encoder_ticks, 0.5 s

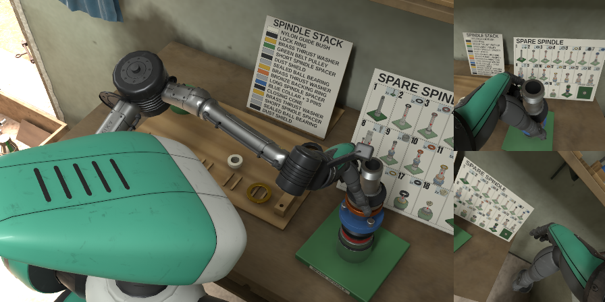R joints 106 75 -49 96 -96 101 -163, 466 -406 405, 2 0 -100, 100 3 2, 96, tips 15 -12 123, 21 106 124, 4 106 125, -13 107 122, -28 104 102. L joints 116 14 -93 109 56 -84 140, 486 -127 243, 29 -51 -81, -88 -48 -1, 72, tips 15 12 123, 15 -106 124, 7 -43 75, -10 -40 66, -22 -39 59. Torso joints 226. Base. Camera -149 -341 1050, 51 44 -74, 61 -79 -5
3250,2897,1485,3142,959,3197,191,96,15,-12,123,21,106,124,4,106,125,-13,107,122,-28,104,102,3367,2202,987,3291,2686,1094,3645,72,15,12,123,15,-106,124,7,-43,75,-10,-40,66,-22,-39,59,226,0,0,2048

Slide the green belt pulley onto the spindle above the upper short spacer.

3247,2899,1484,3144,959,3193,191,96,15,-12,123,21,106,124,4,106,125,-13,107,122,-28,104,102,3372,2339,963,3400,2697,1070,3639,72,15,13,123,16,-105,124,7,-43,74,-10,-40,66,-22,-39,59,228,0,0,2048
